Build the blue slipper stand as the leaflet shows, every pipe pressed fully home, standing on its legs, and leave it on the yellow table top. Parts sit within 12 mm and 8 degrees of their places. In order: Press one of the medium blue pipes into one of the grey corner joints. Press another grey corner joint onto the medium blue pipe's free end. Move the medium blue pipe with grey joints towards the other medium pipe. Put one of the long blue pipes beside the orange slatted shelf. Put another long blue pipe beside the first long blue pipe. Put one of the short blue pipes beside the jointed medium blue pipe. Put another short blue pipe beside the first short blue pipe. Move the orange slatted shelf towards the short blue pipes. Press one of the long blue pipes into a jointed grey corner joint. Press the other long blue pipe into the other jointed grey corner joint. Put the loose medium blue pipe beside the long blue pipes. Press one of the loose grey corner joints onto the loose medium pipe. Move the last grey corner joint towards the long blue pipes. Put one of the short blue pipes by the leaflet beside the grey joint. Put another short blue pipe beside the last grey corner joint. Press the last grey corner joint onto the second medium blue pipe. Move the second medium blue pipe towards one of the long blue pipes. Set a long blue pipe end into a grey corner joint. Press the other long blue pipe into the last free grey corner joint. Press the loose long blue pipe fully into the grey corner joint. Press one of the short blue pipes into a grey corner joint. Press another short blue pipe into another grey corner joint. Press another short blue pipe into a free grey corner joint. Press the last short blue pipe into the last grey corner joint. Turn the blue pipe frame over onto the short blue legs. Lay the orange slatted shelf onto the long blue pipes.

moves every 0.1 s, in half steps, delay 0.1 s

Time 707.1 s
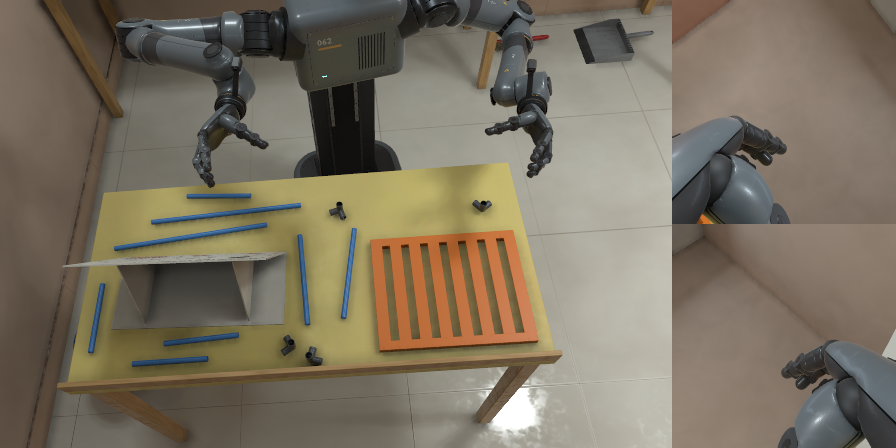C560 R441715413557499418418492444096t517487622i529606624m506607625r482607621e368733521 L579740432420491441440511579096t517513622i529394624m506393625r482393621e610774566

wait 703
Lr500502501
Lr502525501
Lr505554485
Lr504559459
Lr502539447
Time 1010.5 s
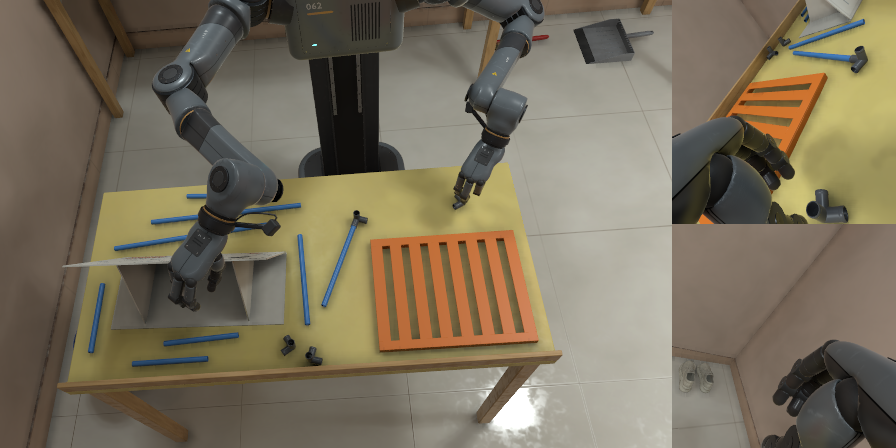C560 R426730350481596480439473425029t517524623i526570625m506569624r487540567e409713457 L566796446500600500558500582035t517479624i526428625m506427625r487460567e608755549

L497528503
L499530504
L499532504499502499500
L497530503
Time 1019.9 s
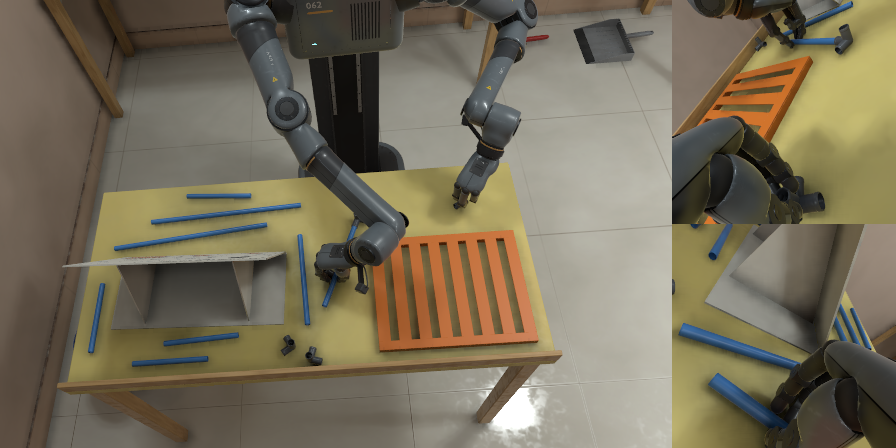C560 R480813394499600499406500534012t516531623i525560625m506558625r487540567e462741461 L565808447500600499558500581007t517466623i524443625m506442624r486457557e605758550

hold
Rt501500500i500495500
Ri499494500
Rt501507499i500496499m500497499r500500499
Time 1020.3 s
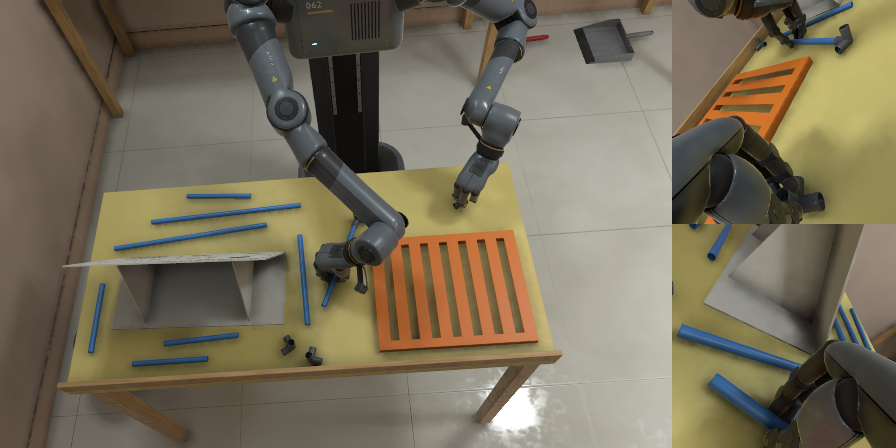C560 R479813394499600499406499535011t517530623i524557626m506558624r487540567e462741461 L565808447500600499558500581007t517466623i524443625m506442624r486457557e605758550

Rt501514496i499493496m500494497r500500497
Rt502520493i499490495m500492496
Rt502518494r500500497
Rm500492496r500500497
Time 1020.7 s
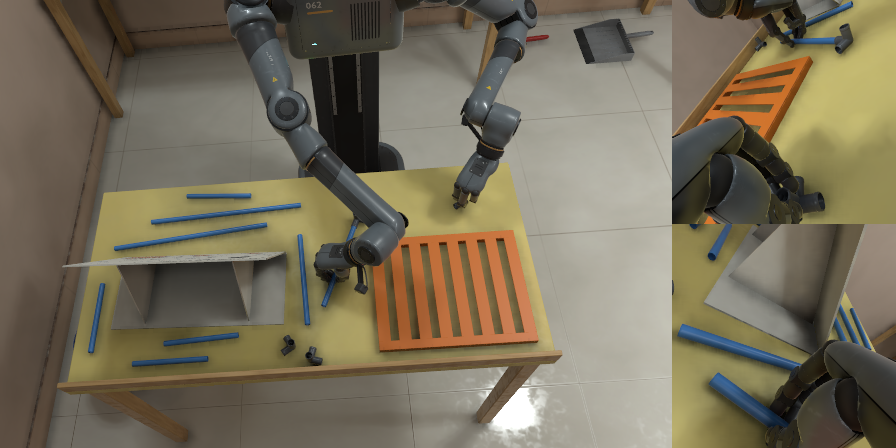C560 R479813394499600499406499535007t517533623i524557624m506557624r487540564e462741461 L565808446500600499558500581007t517466623i524443625m506442624r486457557e605758550

Rm500492497r500500497
Rr500500497
hold
Rr500500497
R503508503 L500494497
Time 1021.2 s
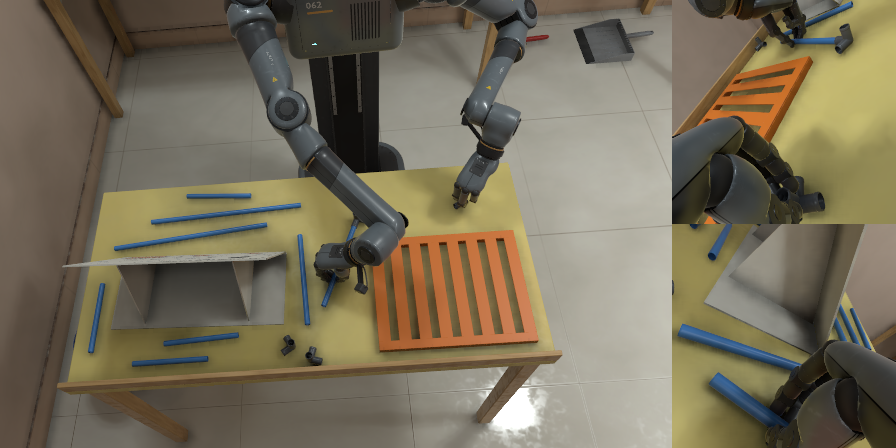C560 R479813394499600499406499535007t517533623i524557624m506557624r487541560e462741461 L565808447500600499558500581007t517466623i524443625m506442624r486457557e605758550

R504498501 L500484497
R504478501i499489496r500501498 L500470497
R504458501500498500500 L500458500500502500500
R509450502500492500500 L497458497500510500500
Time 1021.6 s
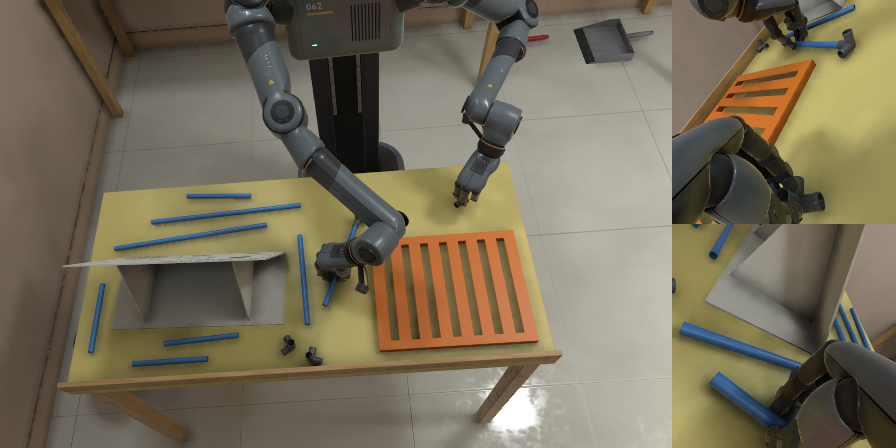C560 R480810394500600500406500534007t516533623i524557624m506557624r487541558e457740459 L565804446500600500558500581007t517466623i524443625m506442624r486457557e607756550

R519454503501484499500t503518494m500492496r500502499 L497466492500516500500
R530468503501474499500 L496482486500524500500
R540478503500468500500e495490493 L495498482499530499500
R544486505501464501500e504488496 L493508481499534499500
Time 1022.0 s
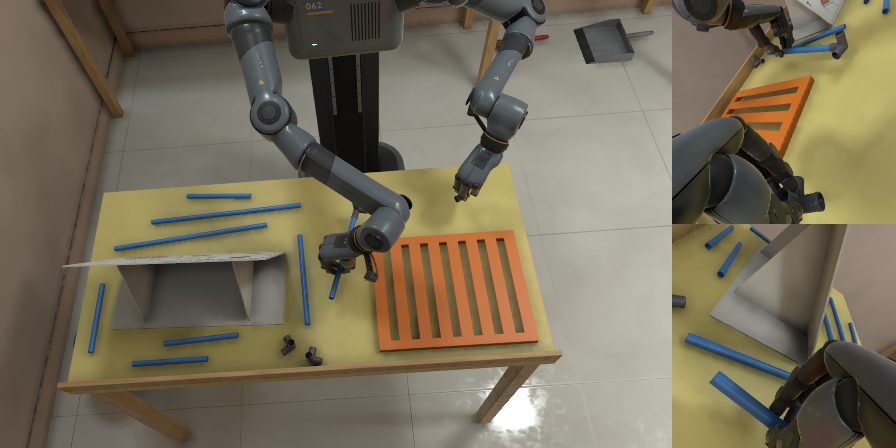C560 R485802395500600500402500520007t517533623i524557624m506556624r486543556e453738458 L565798444501600499569500572007t517466623i524443625m506442624r486457557e610753544

R546486506503464500500 L493510481499536499500
R546488506501464499500 L493512481499536499500
R547488504500462500500 L492514482500534500500
R547488504500462500500e507484495 L495520485500528500500
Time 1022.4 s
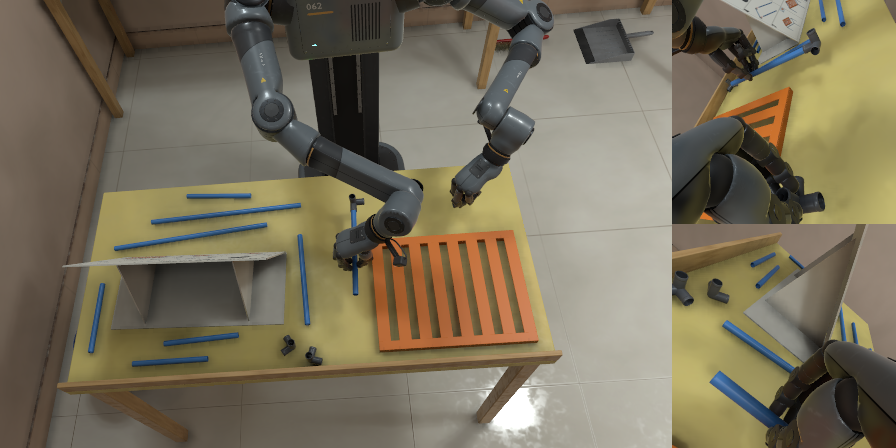C560 R495799396499600501400500493007t517533623i524557624m506556624r486543556e455737457 L563801440501600498586500551007t517466623i524443625m506442624r486457557e611752534

R546488506501462499500e504474490 L497526489499520499500
R546486506501462499500e504476493 L497530495499512499500
R544486507501462499500e508486494 L497530497500506500500
R544490510500464500500e504490498 L500524500
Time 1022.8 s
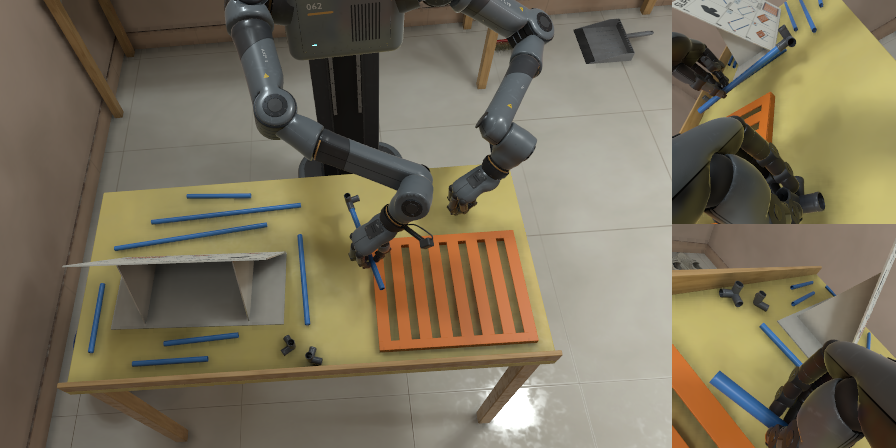C560 R505796397499600502407500464007t517533623i524557624m506556624r486543556e456732456 L562806438502600498592500539007t517466623i524443625m506442624r486457557e609754530

R542492513500464500500e500492497 L500516500
R538498526500462500500e491494495
R533504538501462499500
R528510547501462499500
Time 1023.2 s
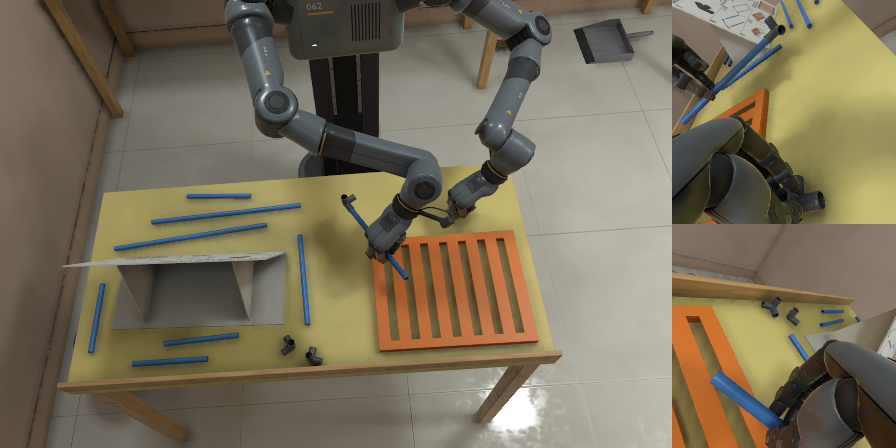C560 R514795401498600502420499440007t517533623i524557624m506556624r486543556e454731455 L562809437501600498592500539007t517467623i524443625m506442624r486457557e609755530

R526512552501464501500
R524514557501464501500 Lt503480493i499510497
R526516558500462500500
R526516558500462500500
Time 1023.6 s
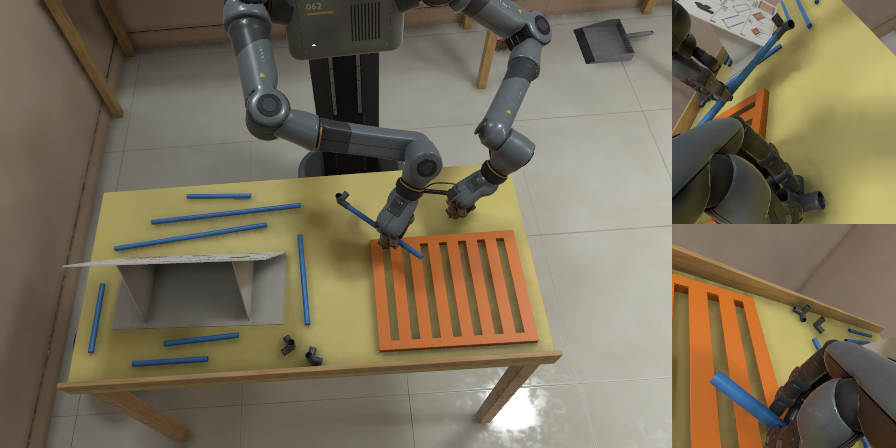C560 R520798413497600502440500420007t517533623i524557624m506556624r486543556e450732455 L562809438501600498592500539007t517466623i524443625m506442624r486457557e609755530

R526516558501464501500e493500499
R526514558501464501500t502518494i499491497m500491496e494494497
R527514557500462500500
R526516555500462500500
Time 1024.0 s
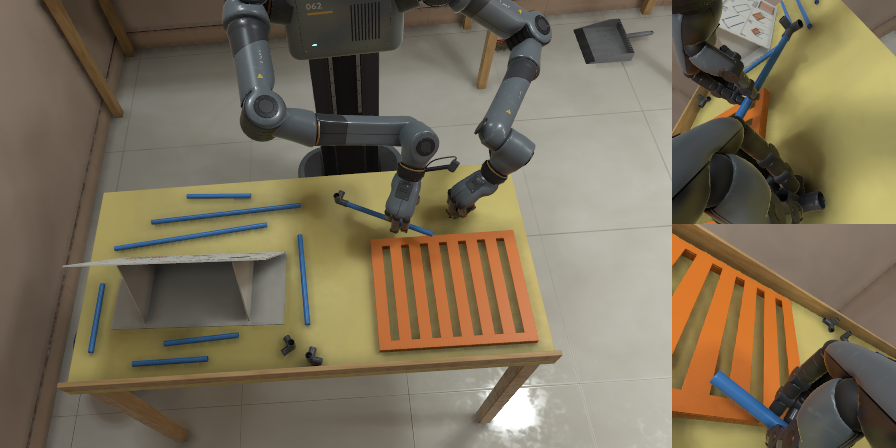C560 R525802425495600501464499407007t517533623i524557625m506556624r486543556e448732454 L562809438501600498592500539007t517466623i524443625m506442624r486457557e609755530

R524516554501464501500
R525520547501470501500
R523524537500476500500e507518507
R521528524500484500500
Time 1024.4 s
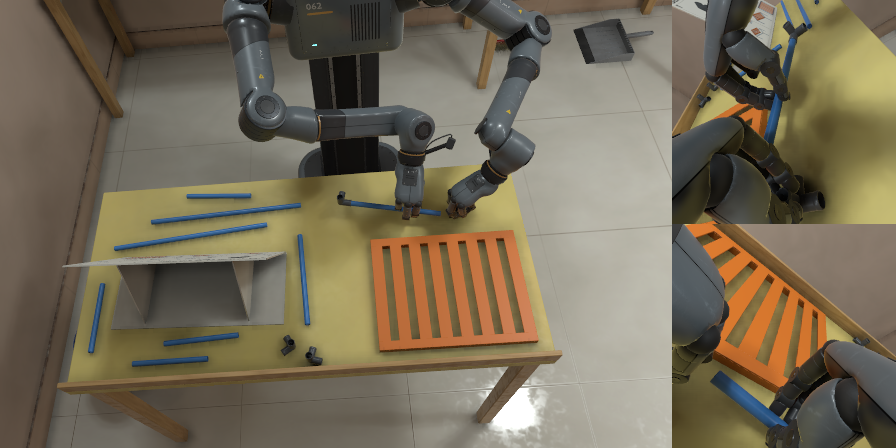C560 R531806436494600500489499401007t517533623i524557625m506556624r486543556e449734455 L562809438501600498592500539007t517466623i524443625m506442624r486457557e609755530

R519528512501492499500
R511522502
R507514501
R503506500
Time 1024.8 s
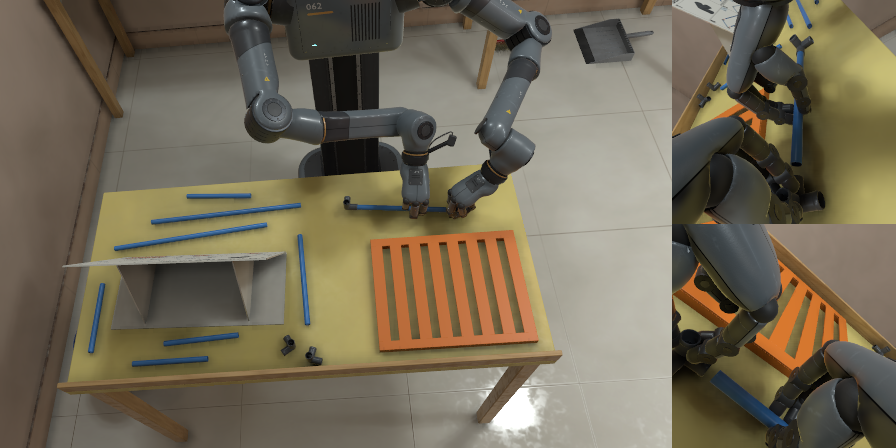C560 R534811438494600500494500400007t517533623i524557625m506556624r486543556e451737457 L562809438501600498592500539007t517466623i524443625m506442624r486457557e609755530

hold
hold
R497502497 L500502500500504500500
R497506495 L500502500500506500500
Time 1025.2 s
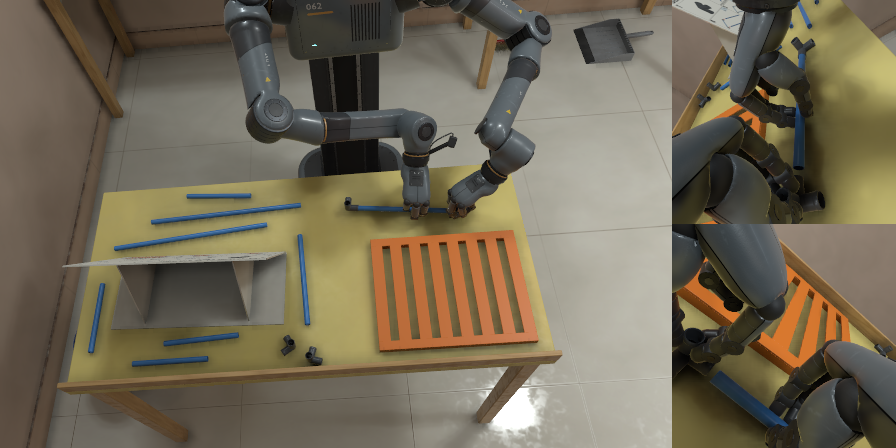C560 R534812438494600500494500400007t517533623i524557625m506556624r486543556e451737457 L562809438501600497593500538007t517466623i524443625m506442624r486457557e609755530

R495508493 L500504500501508499500
R495508493 L500504500501510499500
R498506493 L501504501500510500500
R503502497 L503504500500508500500
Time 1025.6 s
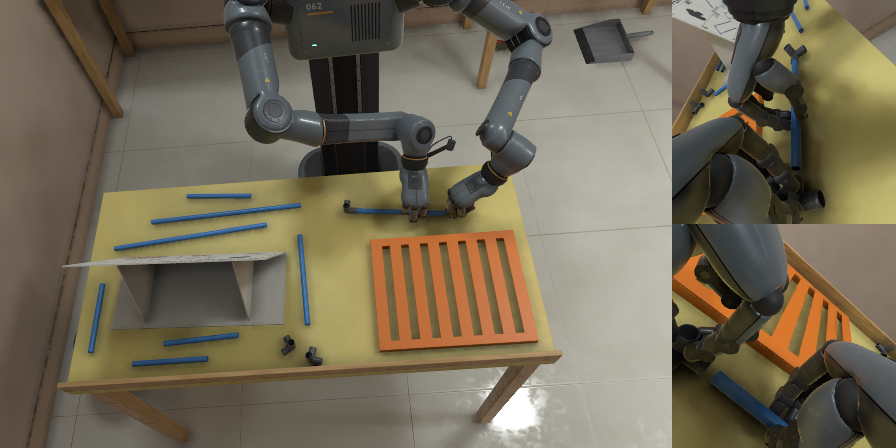C560 R533813437494600500494500400007t517533623i524557625m506556624r486543556e451738457 L562809438501600497595500532007t518466623i524443625m506442624r486457557e609755528

R503500500
hold
L500504500
hold
R500500500500500503500 Lt501480493i499510496m500508497
R503498500500498506500
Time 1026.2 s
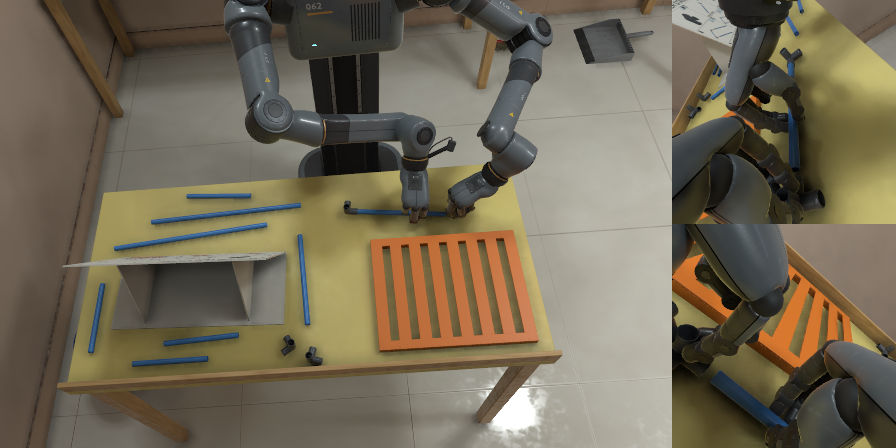C560 R534813437494600500494500400007t517533623i524557625m506556624r486543556e451738457 L562809437501600497595500530007t517466623i524443625m506442624r486457557e609755528

R507496498500498508500
R510494498501496514500
R511492497501496520500
R511494497502498518500
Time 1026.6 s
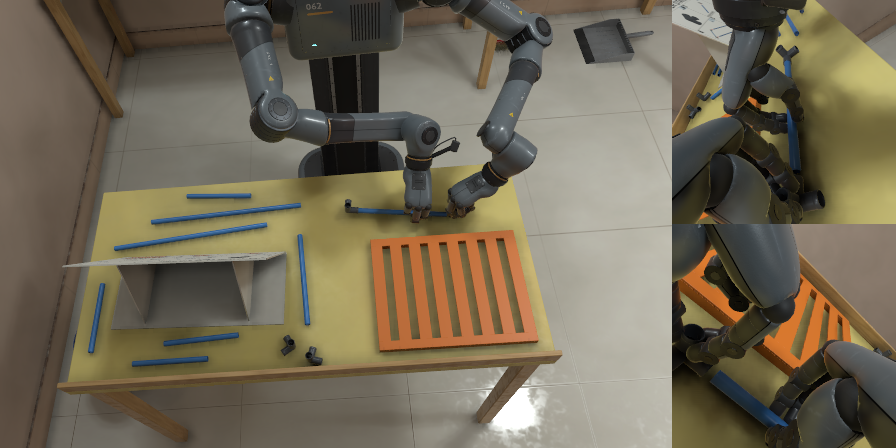C560 R535812437486599501496500400007t517533623i524557625m506556624r486543556e457737458 L562809437501600497595499530007t517466623i524443625m506442625r486457557e609755528

R507496498501498514500
R504498498
R506500500
R504500498
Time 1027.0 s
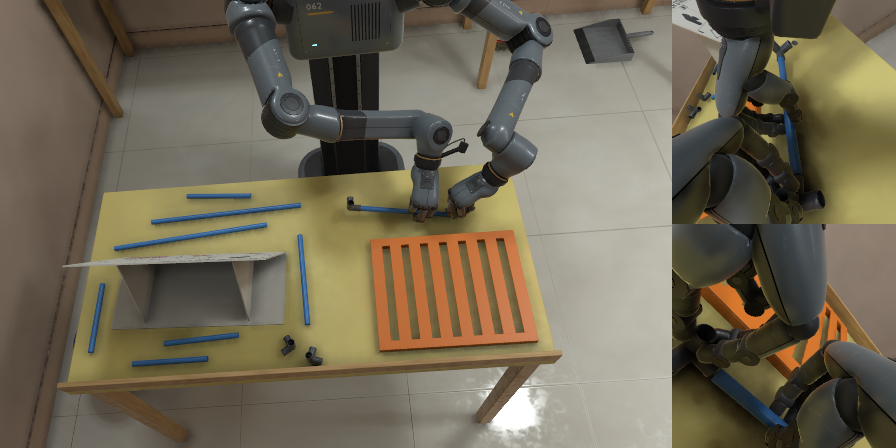C560 R536811436478597501497500400007t517533623i524557625m506556624r486543556e461736459 L562809437501600497595500530007t517466623i524443625m506442625r486457557e609755528

R504500498
R504498498
R503496500
hold
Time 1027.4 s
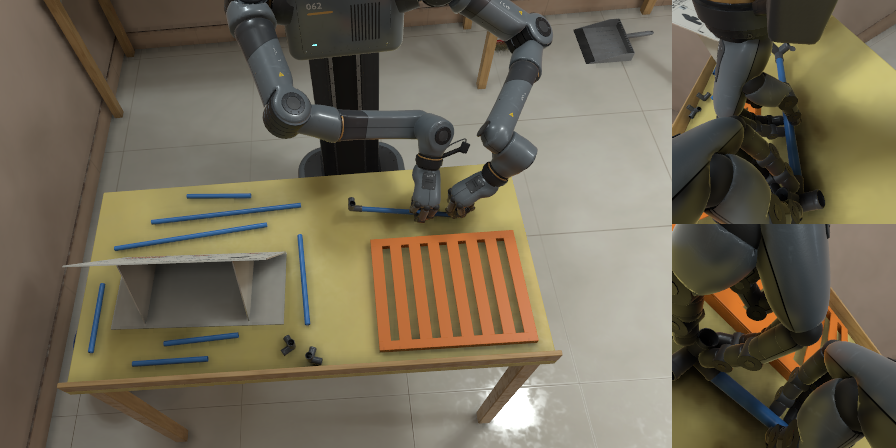C560 R537811436478597501497500400007t517533623i524557625m506556624r486543556e461736459 L562809437501600497595500530007t517466623i524443625m506442625r486457557e609755528

R500500500500500494500
R500506500499500486500e478500494
R499514499499500480500
R500516500500500482500
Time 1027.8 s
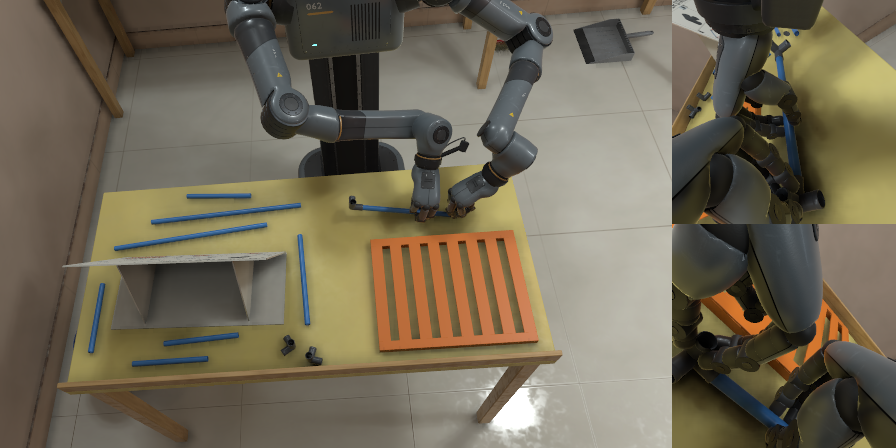C560 R537812436484599500497500400007t516533623i524557625m506556624r486543556e457736458 L563809437501600497595499530007t517466623i524443625m506442625r486457557e609754528

R506512500499500486500
R511506499499500489500
R513504501500500492500
R510508501501500490500
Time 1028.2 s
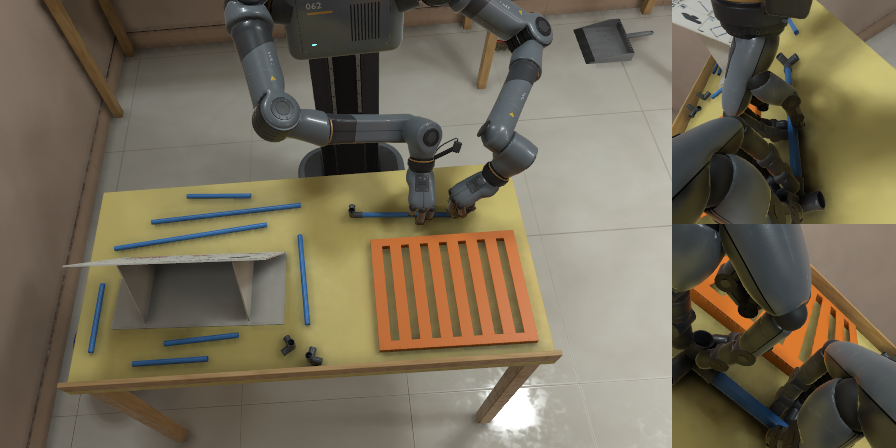C560 R537814436494600500497500400007t516533623i524556625m506556624r486543556e455738458 L563809437502600497595499530007t517467624i524444625m506443625r486457557e609754528

R507512501501500487500
Rt505519493i499492497m500491495
R507512501501498496500
hold
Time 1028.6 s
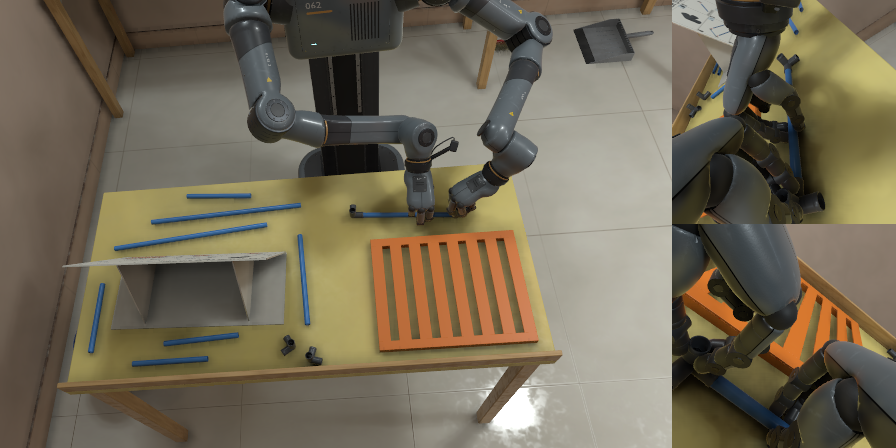C560 R538814436500600499497499400007t515532623i524556625m506555623r486543556e452739458 L563809438502600497595499530007t517467624i524444625m506443625r486457557e609754528

Rt504519494i499491496m500494497
R506510503
R501510501501500501500
R497508500502500504500
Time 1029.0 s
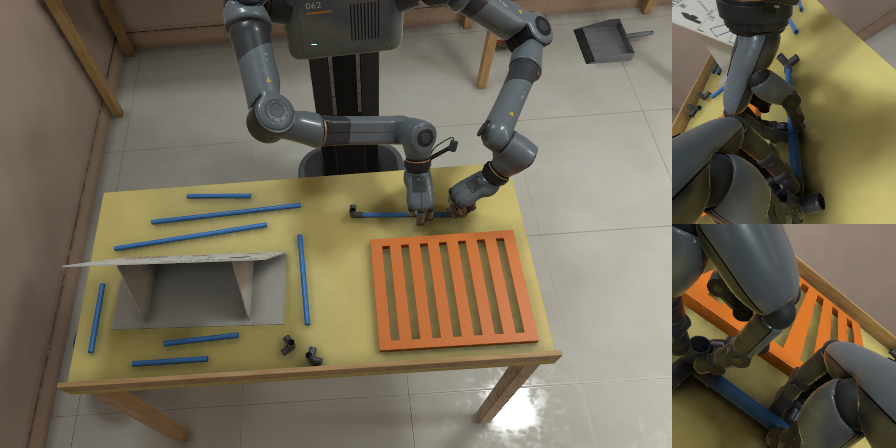C560 R538814436500600499497499400007t515532623i524556624m506556623r486543556e452739457 L563809437502600497595499530007t517467624i524444625m506443625r486457557e609754528

R490504502500500506500
R482502502502500507500e496492496
R479500500500500508500e494488495
R482498500
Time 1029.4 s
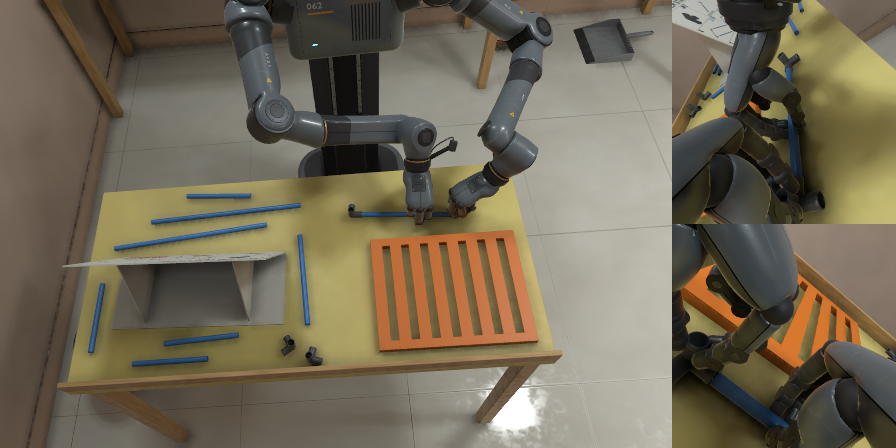C560 R535814436497600500497500400007t516533623i524556624m506556623r486543556e451738457 L563809438502600497595499530007t516467624i524444625m506442625r486457557e609755528

R492498500499500504500
R500498500500500503500
hold
R501500499
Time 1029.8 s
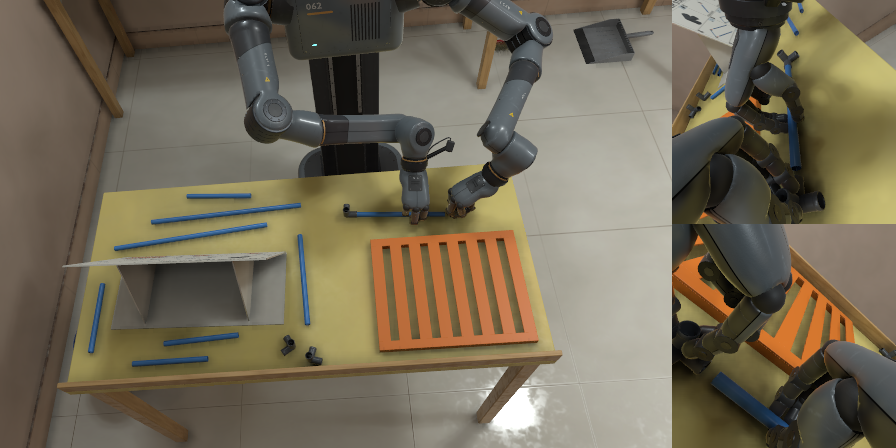C560 R534814436494600500497500400007t516533623i524556624m506556623r486543556e451737457 L563809437501600497595499530007t516467624i524444625m506442625r486457557e609755528

hold
hold
R503498500502500504500
R507494501502502510500
R511492502501504517500t502518494m500492497
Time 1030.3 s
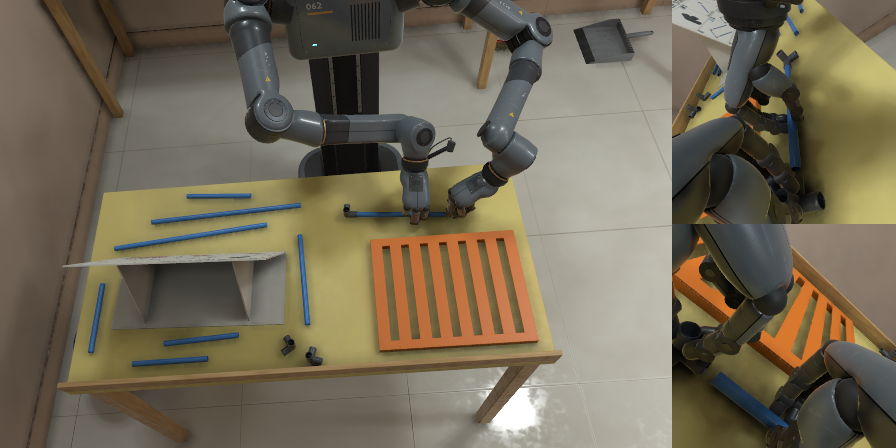C560 R534813436492600501497500400007t516533623i524556624m506556623r486543556e453737457 L562809437502600497595499530007t516467624i524444625m506442625r486457557e609755528

R514490505501504520500
R513490504501504517500
R510494501501504514500
R506498500
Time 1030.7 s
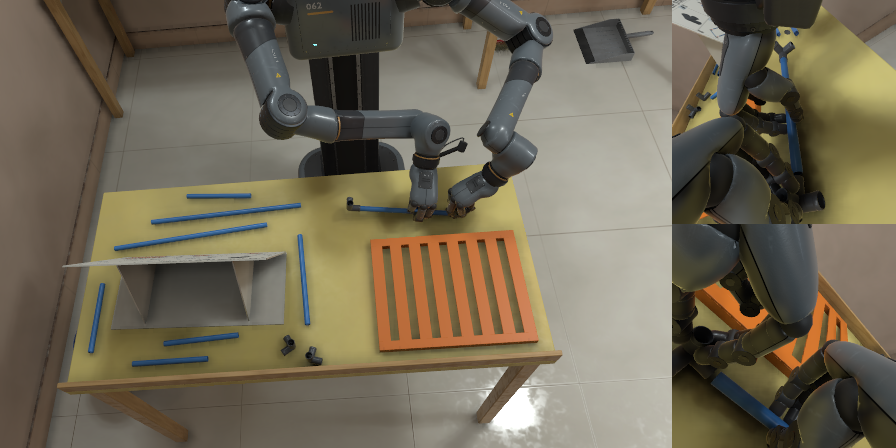C560 R536811437479598502494500400007t515533623i524556624m506556624r486543556e462736459 L563809437501600497595499530007t516467624i524444625m506442625r486457557e609755528

R506498500
R504500498
R504500498
R503498500
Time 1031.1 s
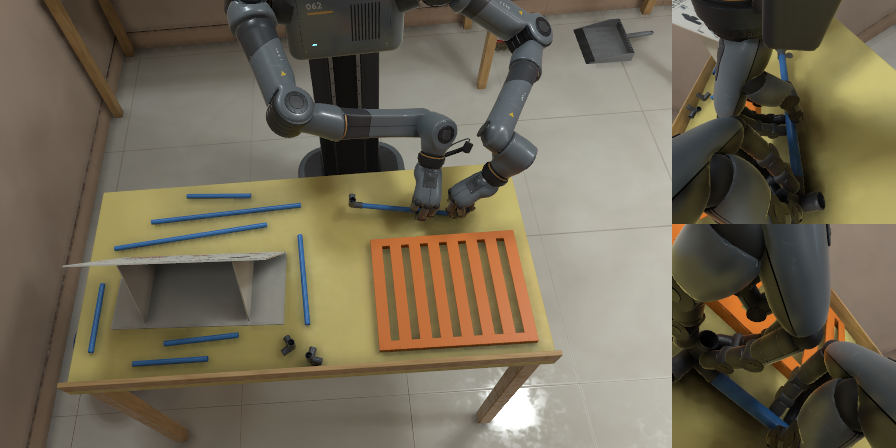C560 R537811437477597502493500400007t515533623i524556624m506556624r486543556e463736459 L563809437501600497595499530007t516467624i524444625m506442625r486457557e609755528

hold
R500498500500500497500i499491497m500491495
R500498500500500494500
R500506500499500486500
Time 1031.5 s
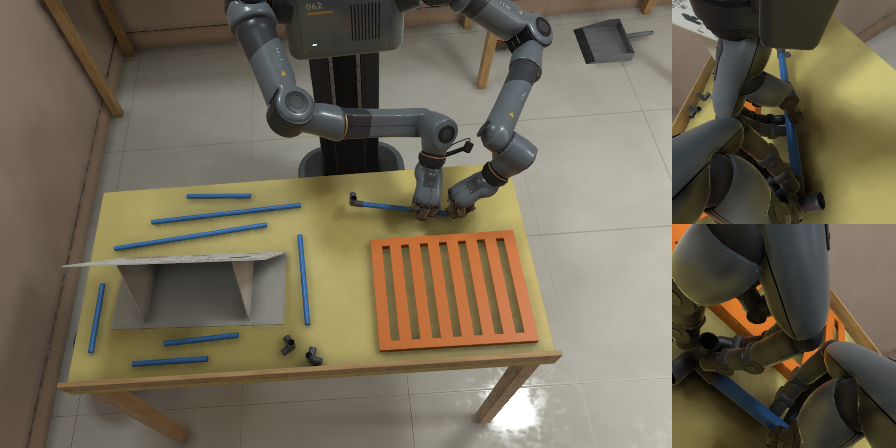C560 R538811437479598502493500400007t515533623i524556624m506556624r486543556e462736459 L563809437501600497595499530007t516467624i524444625m506442625r486457557e609755528

R499514499499500480500
R500514500498500482500
R503510500499500486500e484502497
R507508498500500492500
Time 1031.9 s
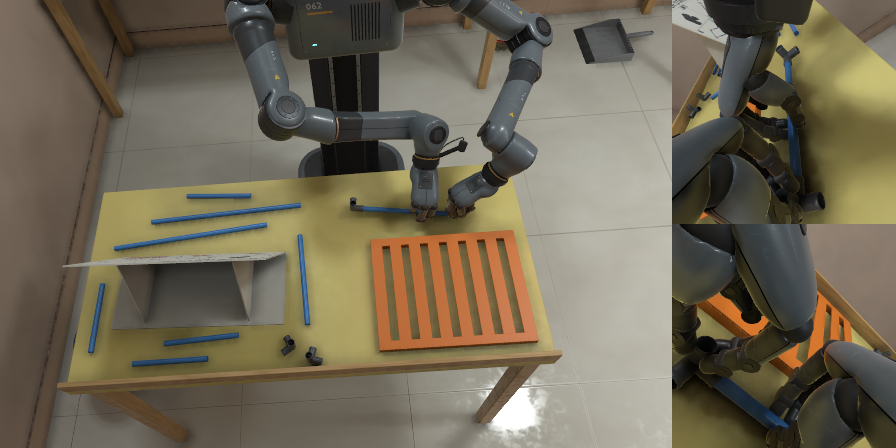C560 R538813437491600501493500400007t515533623i524556625m506556624r486543556e457738458 L562809437501600497595499530007t516467624i524444625m506442625r486457557e609754528

R508506497498500493500
R506508500498500490500
R499510499501500487500
R497510500501500490500 Lt503479493i499508497m500509496
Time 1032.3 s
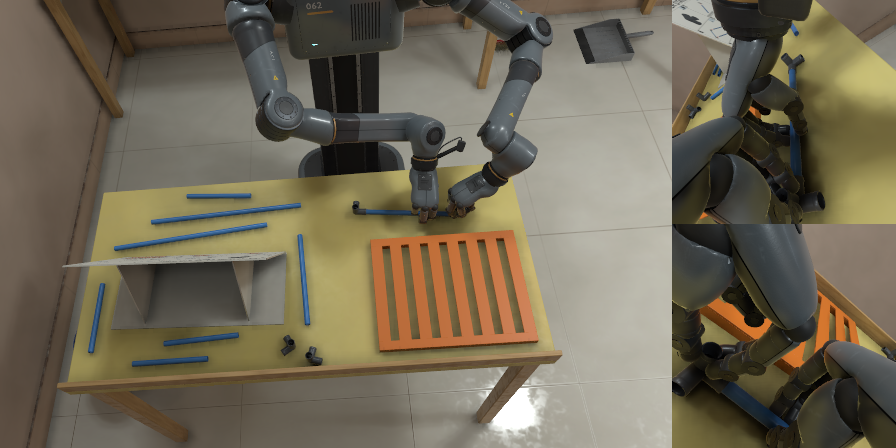C560 R540814437498600499493499400007t515532623i524556624m506555623r486543556e455739458 L562809438501600497595499530007t516467624i524444625m506442625r486457557e609754528

hold
hold
R500508500t502514496i499493498m500494497
R500506500t500505499i500498499m500498499
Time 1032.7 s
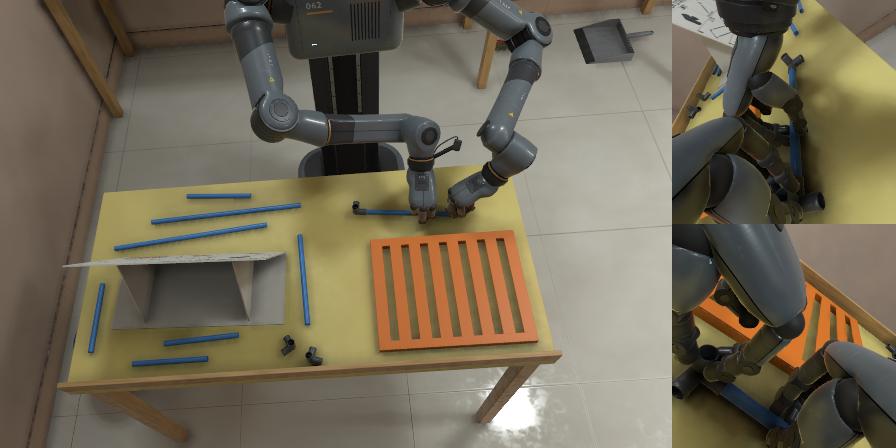C560 R540814437501600499493499400007t515532623i524556625m506556623r486543556e454739458 L563809438501600497595499530007t516467624i524444625m506442625r486457557e609754528

Rt500499500i500501500m500501500
R500506500t502506499i500497499r500497510
Rt504518495i499491497m500495498r500497508
Rt505529489i499485494m500489495r500499504
